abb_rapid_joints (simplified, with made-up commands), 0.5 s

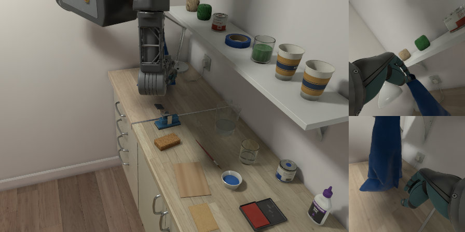R joints -12 15 -39 99 -4 -37 41, 357 8 160, -1 35 -94, 98 18 5, 26, tips 15 26 124, 21 67 125, 4 67 125, -12 68 122. L joints 16 49 -64 137 -35 -78 80, 430 135 425, 57 2 -82, -82 -4 -57, 0, tips 17 -47 123, 21 -63 124, 4 -51 125, -13 -53 121. Torso joints 732. Base. Camera -646 -1049 958, 59 57 -57, 72 -69 6
T_ROB_R: MoveAbsJ [-11.9,14.9,-38.9,99.4,-4.3,-37.1,41.2], v10, fine, tool0;
T_ROB_R: g_MoveTo 25.7;
T_ROB_R: Set_thumb [15.0,26.2,124.5];
T_ROB_R: Set_index [20.8,66.9,125.1];
T_ROB_R: Set_middle [4.2,67.0,125.5];
T_ROB_R: Set_ring [-12.2,67.5,121.6];
T_ROB_L: MoveAbsJ [15.7,49.2,-63.8,137.5,-35.3,-78.4,80.2], v10, fine, tool0;
T_ROB_L: g_MoveTo 0.0;
T_ROB_L: Set_thumb [17.0,-46.5,123.2];
T_ROB_L: Set_index [20.7,-63.1,124.5];
T_ROB_L: Set_middle [3.7,-51.0,125.5];
T_ROB_L: Set_ring [-12.7,-53.2,121.5];
Set_torso [732.2];
Set_base [0.0,0.0,0.0];

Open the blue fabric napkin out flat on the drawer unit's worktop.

T_ROB_R: MoveAbsJ [-1.0,14.7,-45.2,76.5,16.8,-15.3,43.6], v200, fine, tool0;
T_ROB_R: g_MoveTo 25.6;
T_ROB_R: Set_thumb [15.1,26.3,124.5];
T_ROB_R: Set_index [20.7,67.7,125.3];
T_ROB_L: Set_thumb [15.6,-49.3,122.4];
T_ROB_L: Set_index [20.7,-62.4,124.4];
T_ROB_L: Set_middle [4.2,-49.6,124.3];
